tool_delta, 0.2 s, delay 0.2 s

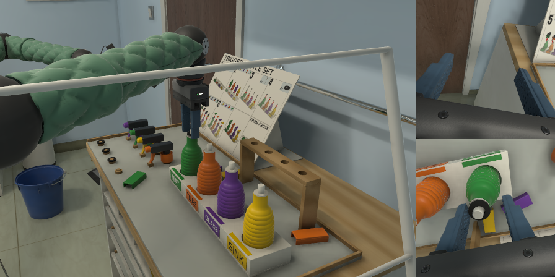R -44 336 877, 0 100 -1, -46 0 89, 42. L -280 347 1449, 89 41 22, 24 0 -97, 78. Base. Camera 498, 0 38 93, 100 0 0

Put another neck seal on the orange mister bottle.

R523533473500500500500 L500500500500500500500 B500500500
